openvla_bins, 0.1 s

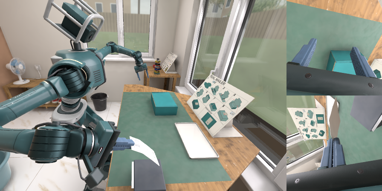R -44 151 404, 69 26 67, -45 88 12, 0. L 5 -162 1186, 27 85 45, 96 -27 -7, 70. Base. Camera 1329, 3 -90 -44

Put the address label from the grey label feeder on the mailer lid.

130 125 134 128 128 128 0 128 128 128 128 128 128 162 128 128 128
